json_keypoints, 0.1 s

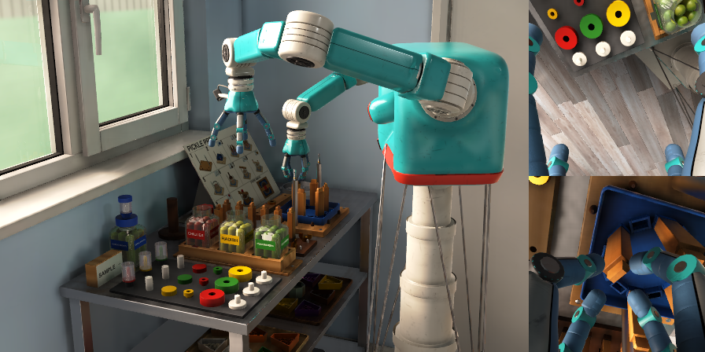R 353 -424 137, 1 -1 -100, -62 78 -1, 30, tips 0 -22 123, 22 0 123, 0 22 123, -22 0 123. L 479 104 369, 0 0 -100, 0 -100 0, 126, tips 0 73 123, 73 0 123, 0 -73 123, -73 0 123. Base. Camera 346 1711 732, 5 -96 -27, -100 -5 -1
{"right": {"points": [351.2, -423.1, 256.8, 368.4, -443.5, 137.2, 337.5, -404.5, 136.4], "thumb": [0.0, -21.6, 122.7], "index": [21.9, 0.0, 123.0], "middle": [0.0, 21.6, 122.6], "ring": [-21.8, 0.0, 123.0]}, "left": {"points": [479.2, 104.3, 489.2, 479.0, 31.2, 369.2, 479.0, 177.3, 369.2], "thumb": [0.0, 72.7, 123.1], "index": [72.8, 0.0, 123.1], "middle": [0.0, -72.8, 123.1], "ring": [-72.8, 0.0, 123.1]}, "base": [0.0, 0.0, 0.000]}

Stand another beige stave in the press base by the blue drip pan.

{"right": {"points": [371.2, -402.7, 279.8, 386.5, -424.9, 160.2, 358.9, -382.7, 159.5], "thumb": [0.0, -21.2, 122.6], "index": [22.0, 0.0, 123.5], "middle": [0.0, 22.0, 123.1], "ring": [-21.8, 0.0, 123.5]}, "left": {"points": [479.0, 104.3, 489.2, 478.9, 31.3, 369.3, 478.9, 177.4, 369.2]}, "base": [0.0, 0.0, -0.001]}
